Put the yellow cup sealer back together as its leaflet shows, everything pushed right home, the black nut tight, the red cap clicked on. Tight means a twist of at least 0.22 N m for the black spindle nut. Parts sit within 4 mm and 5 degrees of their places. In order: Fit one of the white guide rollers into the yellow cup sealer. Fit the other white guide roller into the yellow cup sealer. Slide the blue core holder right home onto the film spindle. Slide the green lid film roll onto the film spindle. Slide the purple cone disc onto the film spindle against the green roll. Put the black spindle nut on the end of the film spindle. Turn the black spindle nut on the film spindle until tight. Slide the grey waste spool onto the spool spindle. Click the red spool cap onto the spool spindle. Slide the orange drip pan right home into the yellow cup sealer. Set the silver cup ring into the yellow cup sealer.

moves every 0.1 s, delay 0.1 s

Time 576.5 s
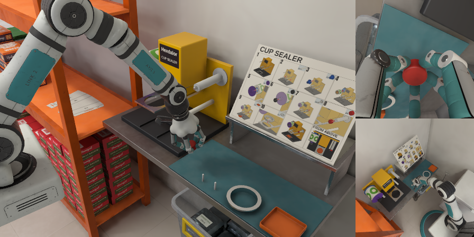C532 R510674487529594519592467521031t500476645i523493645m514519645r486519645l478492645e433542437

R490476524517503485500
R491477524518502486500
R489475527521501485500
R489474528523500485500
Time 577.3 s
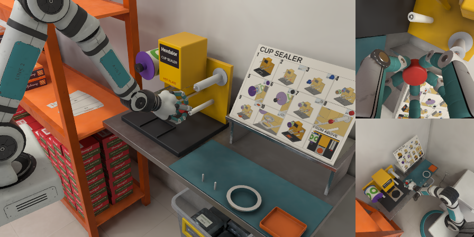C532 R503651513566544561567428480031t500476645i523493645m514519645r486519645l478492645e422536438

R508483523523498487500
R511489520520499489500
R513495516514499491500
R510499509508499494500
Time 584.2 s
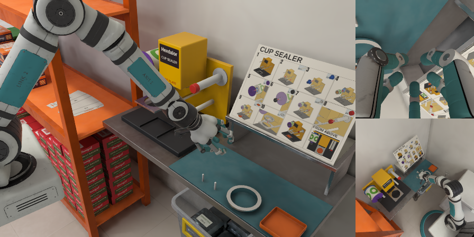C532 R537662466562574525570433524042t500471646i527491647m517523646r483523646l473491647e434539426

R524512459488497511500
R524511458489496512500
R523511458490495511500
R523511459490494511500
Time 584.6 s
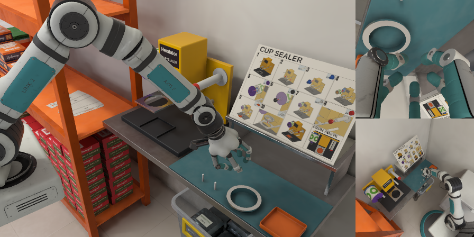C532 R547668449547587513578452539042t500471647i527491647m517523646r483523646l472491647e443544422

R523512460491494511500
R522512461493494511500
R521513461495493511500
R521513461495493510500
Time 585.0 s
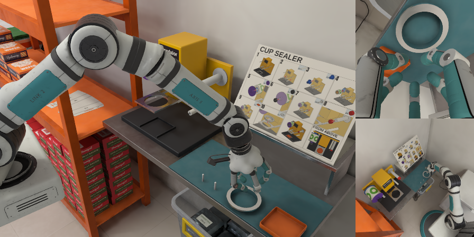C532 R557674431530595507581471551042t500471647i527491647m517523646r483523646l472491647e454554416

R520514461496493510500
R519514461497492509500
R518516463498492508500
R516517467499493507500
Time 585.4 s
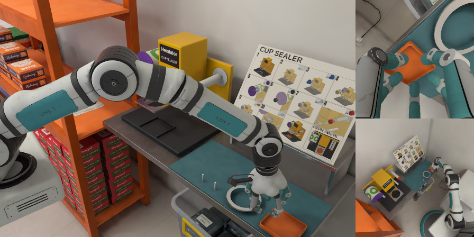C532 R566681414515599504577486562042t500471647i527491647m517523646r483523646l472491647e465570409

R512517474500493506500
R507516483500494504500
R503512491500496502500
hold
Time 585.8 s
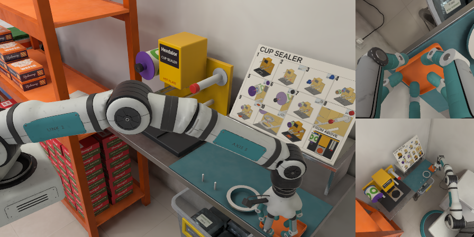C532 R571689404505600505572493570042t500471647i527491647m517523646r483523646l472491647e472588404

R499500500
hold
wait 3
R499498502
hold
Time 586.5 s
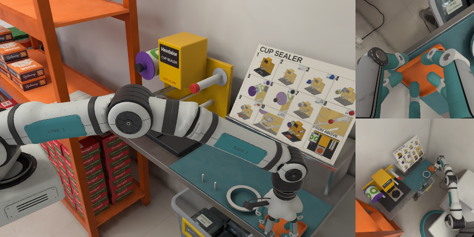C532 R571689403505600505571493570042t500471647i527491647m517523646r483523646l472491647e472590403

R498498501
hold
hold
R499508500
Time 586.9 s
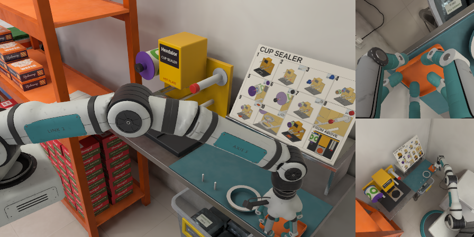C532 R571689404505600505571493570042t500471647i527491647m517523646r483523646l472491647e472590404

R499516500
R499520500
R499518500
R499510500
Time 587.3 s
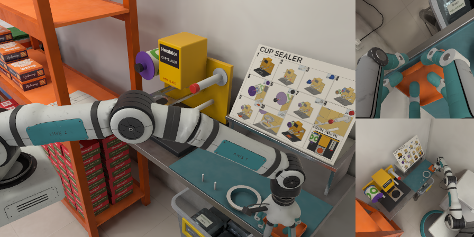C532 R571696404505600505571493570042t500471647i527491647m517523646r483523646l472491647e473594404

hold
hold
R498499500t500502500i498501500m499499500r501500500l502501500
Rt500505500i495502500m497497500r503497500l505502500
hold
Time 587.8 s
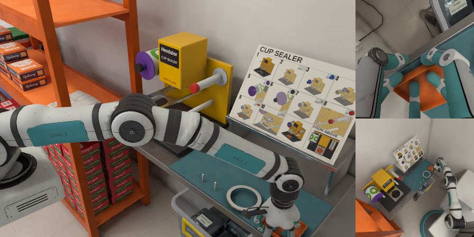C532 R571698404505600505571493570041t500472647i527491647m517523646r483523646l473491647e474596404

Rt500505500i495502500m498496500r502496500l505502500
Rt500505500i495502500m498496500r502496500l506502500
Rt500505500i495502499m498496500r502496500l506502499
Rt500505500i494502499m497497500r503497500l506502499
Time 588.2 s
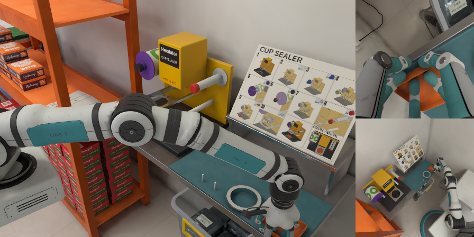C532 R571698404505600505571493570029t500479647i521493647m514519646r486518646l479493647e474596403

Rt500505500i494502499m497497500r503497500l506502499
Rt500505500i495502500m497496500r503497500l505502500
Rt500505500i495502500r503496500l505502500
Rt500505500i495502500m497496500r503496500l505502500
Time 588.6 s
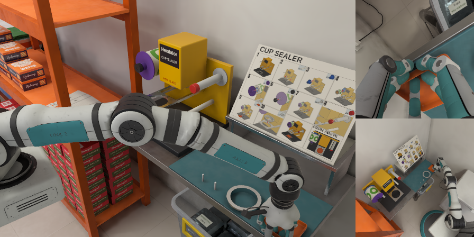C532 R571698404505600505571493570019t500485647i516494647m511515646r489515646l484495647e473596403

Rt500505500i494502499m497496500r503496500l506502499
Rt500505500i494503499m497496500r503496500l506503499
Rt500505500i494503499m497496500r501497500l507503499
Rt500506500i493503499m500500499r500500499l508503500
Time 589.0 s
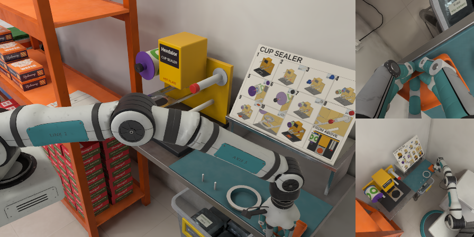C532 R571698404506600505571492570010t500489647i512495648m508512647r492512647l488495648e473596403

Rt500506499i491504501m500500499l509504500
Rt500504497i491503499m498496498r503496498l509504498
Rt500506496i492502494m496492497r504492497l508503494
R499500500l508502493
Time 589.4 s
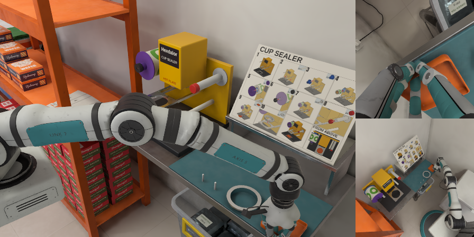C532 R571697404505600505571493570012t500490648i510497651m508513648r492513647l490497651e473596403

R499492500l508502493
R498483500t500505497i494503495l507503495
R499478500l507503495
R498480500
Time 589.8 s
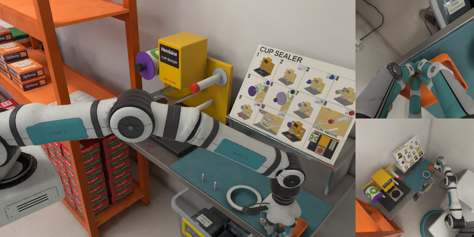C532 R571693404505600505571493570009t500491648i511496648m508512648r492512647l490497649e473593404

R499487500t500504497i494503496
Rl507504496
Rl506504496
Ri495504496
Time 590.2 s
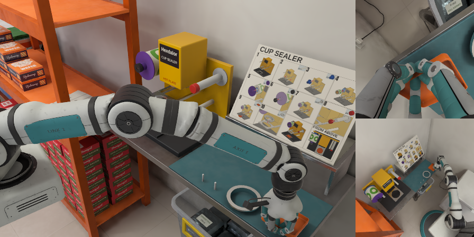C532 R571689404505600505571493570009t500491647i511496648m508512648r492512647l490497648e472590404

R497497501
R492490506
R486484512
R476484521
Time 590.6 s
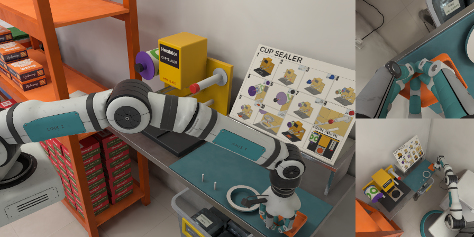C532 R569687405506600505571493570009t500491647i511496647m508512648r492512647l489497648e472587404

R467488529i495504497l505504497
R461492534501501499500t500503498l505504497
R459495535l505504497
R459497534i496504497
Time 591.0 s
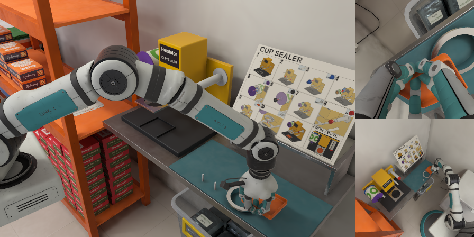C532 R555683418507600506572491569009t500491647i511497647m508512648r492512647l489497648e464569409

R459498534
R459499534501500500500
R458499533t500503498
R458499533501500499500l504505496
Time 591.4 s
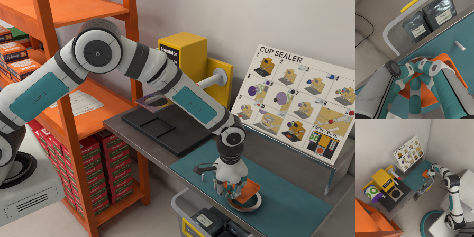C532 R537683433507600506572490569009t500491646i511496647m508512648r492512647l489497648e455556416

R458499533
R458500533t500503498
R459500533501500500500l504505497
R459500532
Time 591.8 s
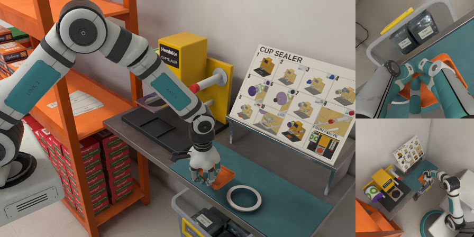C532 R518683448509599507572489569009t500491646i511496647m508512648r492512647l489497647e446548423

R458500532501500500500
R458500532i497504497
R458501532501500500500
R459501532
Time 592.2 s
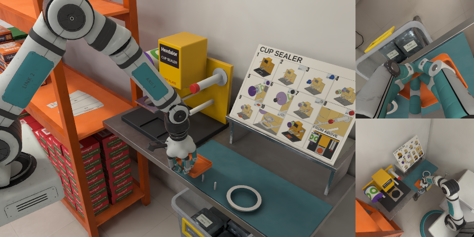C532 R500683463509599507572488569009t500491646i511496647m508512648r492512647l489497647e437542430

R459500532501500499500
R458501532
R458501532502500500500
R459501532
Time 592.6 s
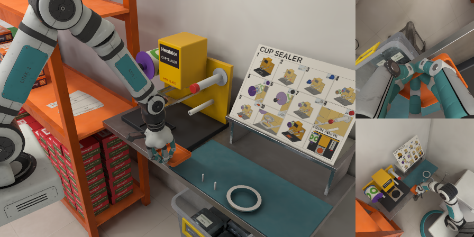C532 R481684477511599508571487569009t500491646i511496647m508512648r492512647l489497647e429539436

R459501532501500500500l503505497
R459502533i497505498
R459502533501500500500
R460503533501500500500
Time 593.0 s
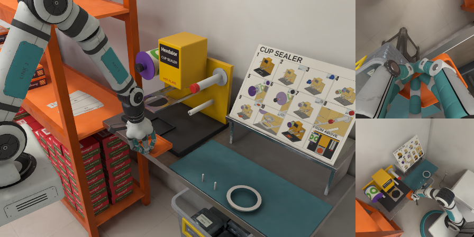C532 R463685492511599509572486568009t500491646i511497647m508512648r492512647l489497647e420538444

R461504533
R464506534501500500500t500502498
R469508533
R481510526501500500500
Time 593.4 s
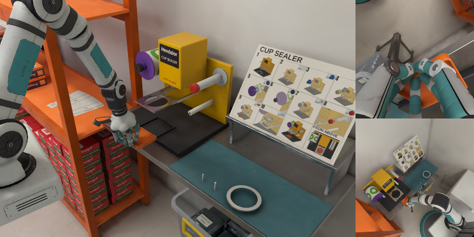C532 R447688508512599509572485568009t500491645i511497647m508512648r492512647l489497647e413540452

R493511519
R499507509
hold
hold
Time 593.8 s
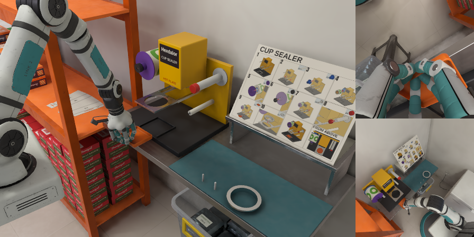C532 R443692515512599509572485568009t500491645i511497647m508512648r492512648l489497647e412544459

hold
R500499499
hold
R501499498
hold
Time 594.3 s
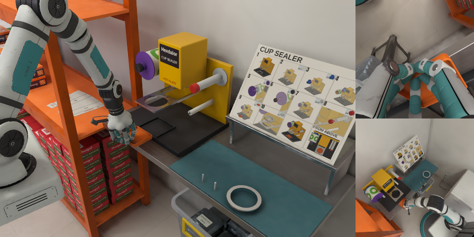C532 R443692515512599510572485568009t500491645i511497647m508512648r492512648l489497647e412544459

hold
hold
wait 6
R504500504501500499500
R509501509502500499500
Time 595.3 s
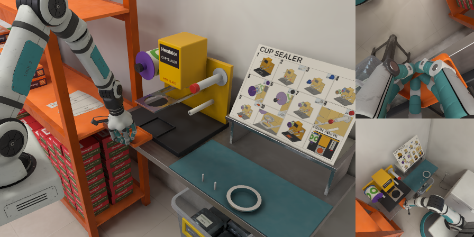C532 R444692515512599510572485568009t500491645i511497647m508512648r492512648l489497647e412544459

R511501510
R511500510
R513500512
R517499515
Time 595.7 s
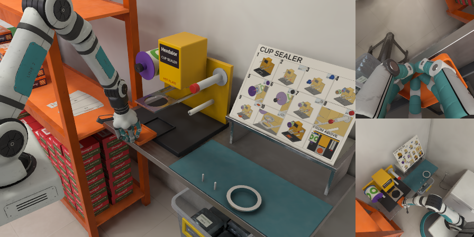C532 R449693520513599511571483568009t500491645i511497647m508512648r492512648l489497647e414547461

R519499517
R518500515
R511499509
Rl503505498
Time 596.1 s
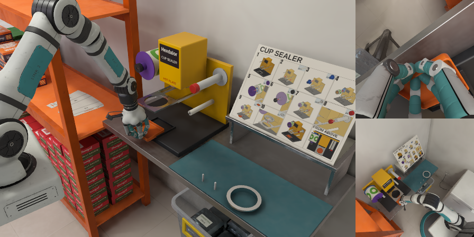C532 R456694527512599511571483568009t500491645i511497647m508512648r492512648l489497647e418551464

hold
hold
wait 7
Rt500501499i499504498m497495497r503495497l502505498
Rt500495500i504503499m500499498r500498498l496503499
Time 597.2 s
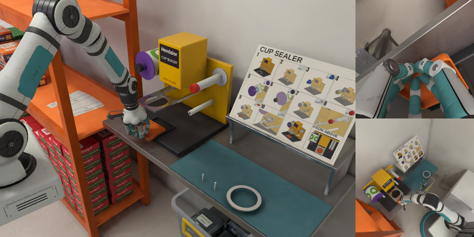C532 R457693528513599511571483568009t500491645i511497647m508512648r492512648l489497647e418552464

Rt500489501i511501501m503503499r497503499l489501501
Rt500487501i512500501m504504499r496504499l487500501
Rt500492501i510499501r496503500l489498501
Ri505498500m503502500r496502500l494497500
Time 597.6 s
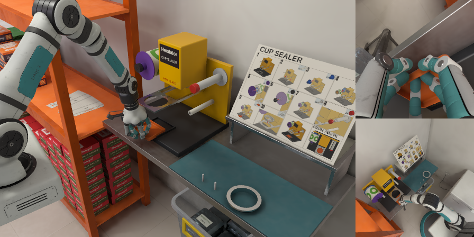C532 R457693528513599511571483568023t500479646i520497647m510515646r490515647l480497647e418552464

R501499500503500498500i501498500r498501500l499498499
R502497501507499493500t500501500i498499500r500500499l502499500
R502496502509499490500r501500500l503500500
R501497502508500492500
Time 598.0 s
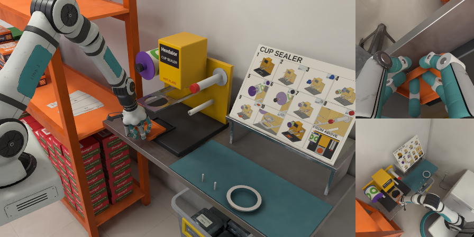C532 R457693528519596518569474567026t500478646i522495647m512517647r488516646l477495647e417551464

R501498501505500495500i498500500m499500500
R502498501504500496500t500501500l502500499
R502498501504500496500
R501498500503500497500
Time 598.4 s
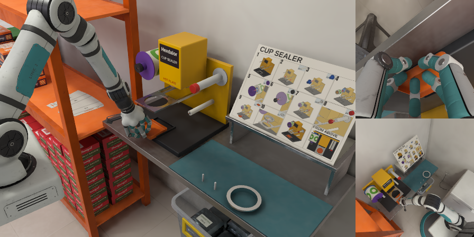C532 R458692530527593526567463565025t500479646i520495647m512517647r488517647l480495647e416549463

R501498500503500497500i499499500l501499500
R502498501503500496500i499499499
R501498501504499496500
R501499501504500496500t500500501
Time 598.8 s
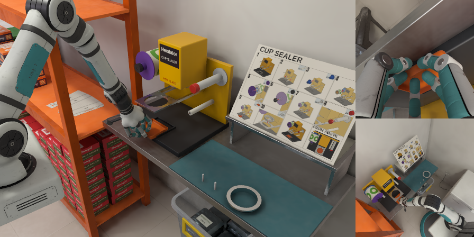C532 R459692531532590530564457563025t500480646i519494647m511517647r488517647l481494647e415549463

R502499501504500496500
R503499501504500496500
R503498502504500496500
R503498502504500496500
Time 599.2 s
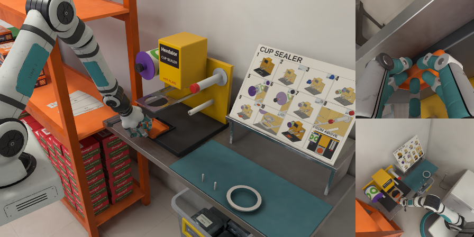C532 R460692532537586535562450560025t500480647i519493646m511517647r488517647l481494647e415549464

R503499502504500496500
R504499503504500496500
R505499504505500496500
R507498506505500495500
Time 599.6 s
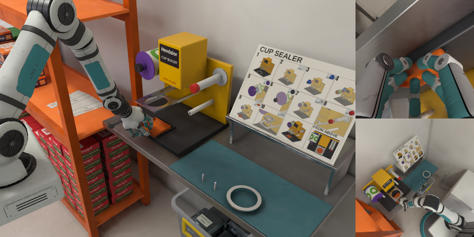C532 R462691534542582540558442557025t500480647i519493646m511517647r488517647l481494647e415550465

R508498506505500495500
R506498505504500497500
R503499502
Ri501502501
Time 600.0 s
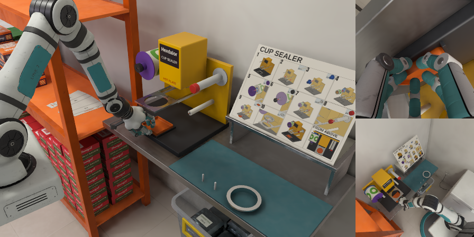C532 R464691536546577545555436554025t500480647i518492646m511517647r488517647l481491647e415552466

R502499501500500499500i501503501l500504500
Ri501504501
Rl500505500
R499497497
